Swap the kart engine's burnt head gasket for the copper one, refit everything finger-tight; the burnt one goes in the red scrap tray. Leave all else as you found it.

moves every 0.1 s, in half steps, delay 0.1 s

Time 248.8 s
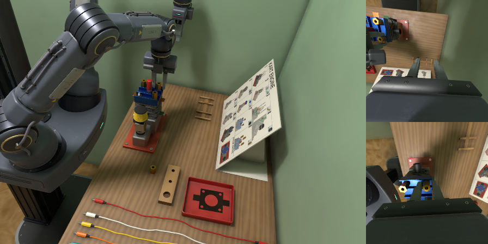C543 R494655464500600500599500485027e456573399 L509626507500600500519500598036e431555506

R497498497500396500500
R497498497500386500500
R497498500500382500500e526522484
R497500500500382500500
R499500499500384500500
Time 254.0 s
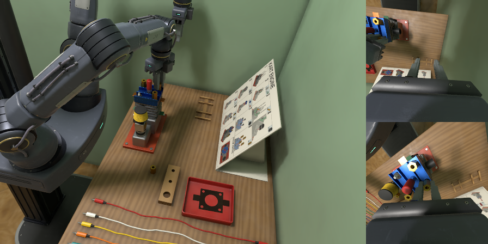C543 R493655464500600500560500580018e463579394 L509626507500600500519500598036e431555506

hold
R497494497
R497468497500498500500
R497440497500496500500
R497424494499496499500
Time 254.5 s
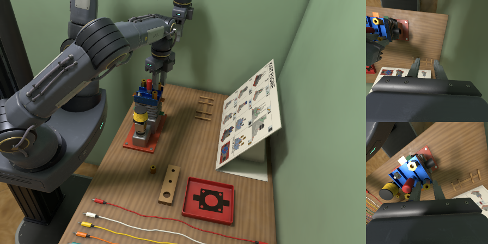C543 R494653464500600500561500580031e462578393 L509626507500600500519500598036e431555506

R497426486499494499500
R498446468500492500500e491486472
R498468443500490500500e493486449
R499486414500488500500e487482427
R500494392500484500500e479478411
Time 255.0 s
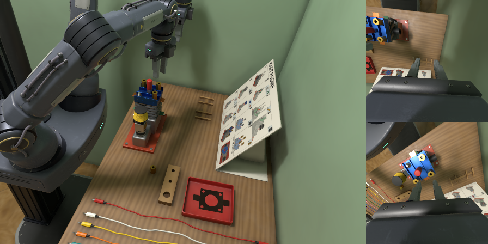C543 R494638457500600500556500583031e459573387 L509626507500600500519500598036e431555506

R498498380500482500500e472480405
R498500377500482500500
R498508383499482501500
R501520388499482501500
R500544401499482501500
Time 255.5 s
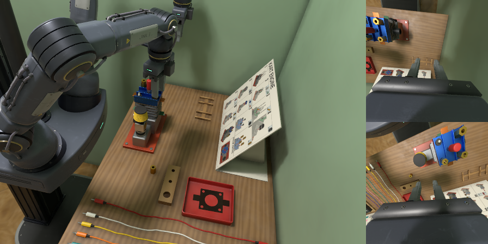C543 R494638428501600500542500591031e450568364 L509626507500600500519500598036e431555506

R499566414500482500500
R498586432500482500500e503520456
R498600441500484500500e516528463
R498610449500484500500e526532470
R499612455500486500500e532534478
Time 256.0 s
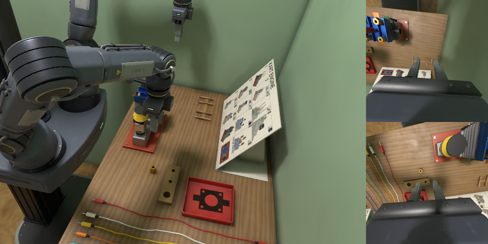C543 R495657407500600500527500596031e448571350 L509626507500600500519500598036e431556506

R498612468500490500500e541540489
R497610480e547544497
R497588492499498499500e543538504
R497564497
R497534500
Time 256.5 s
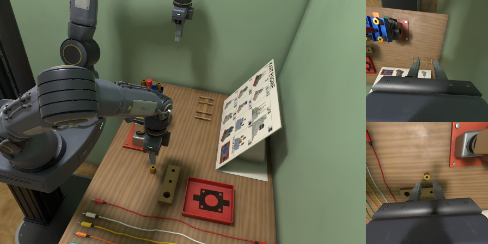C543 R495685400499600500520500598031e458581348 L509626507500600500519500598036e431555506

R497512500
hold
hold
R497520500
R499540501
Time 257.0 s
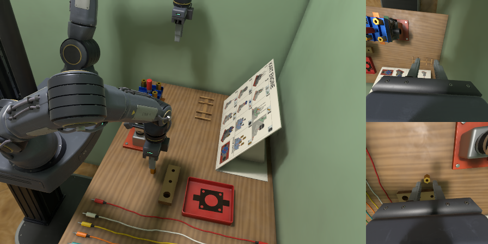C543 R495689400500600500519500598031e460582349 L509626507500600500519500598036e431555506

R499550501500502500500
R499540501
R497524500
hold
hold
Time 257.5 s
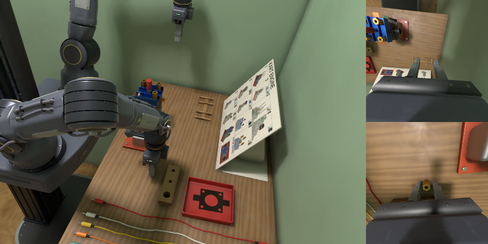C543 R494699400500600500520500598031e465587351 L509626507500600500519500598036e431555506

hold
R499498499501500499470
hold
R499500499500500500500
hold
hold
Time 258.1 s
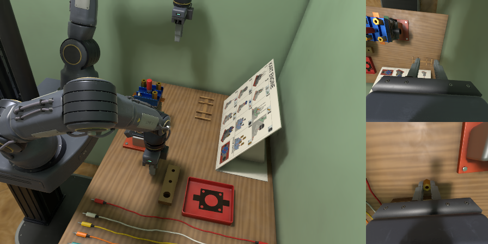C543 R494699400500600500520500598018e465587351 L509626507500600500519500598036e431555506

hold
R497482500
R499452499
R499418501500496500500e461464483
R499390501500488500500e448458479
R495376509500468500500e446456482
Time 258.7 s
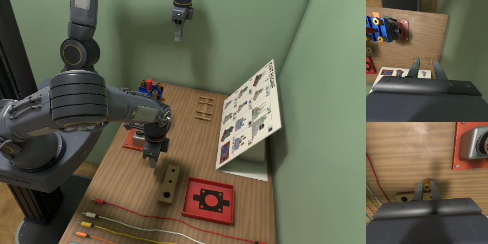C543 R495688400500600500518500598018e461583349 L509626507500600500519500598036e431555506

R491378519500436500500e456466486
R490392529499408501500e474482489
R488406533499390501500e488494492
R486424536499384501500e501504496
R484434537500382500500e508508497
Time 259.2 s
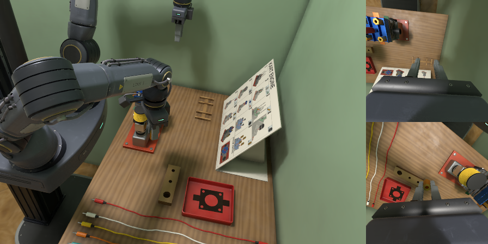C543 R492660407500600500450500587018e451575345 L509626507500600500519500598036e431555506

R484440540500380500500e516514501
R484446540500380500500e523518505
R484456543500382500500e530522512
R482466549500382500500e536524517
R479476552500380500500e542528526
